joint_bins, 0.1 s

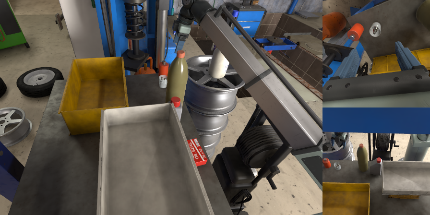R joints 62 116 256 281 2 -104 -52, 517 -860 280, 13 -17 -98, 16 98 -14, 80. Camera 788 -35 679, -18 -70 -69, -98 20 5

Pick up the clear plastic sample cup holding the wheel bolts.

128 128 128 128 128 128 169 217
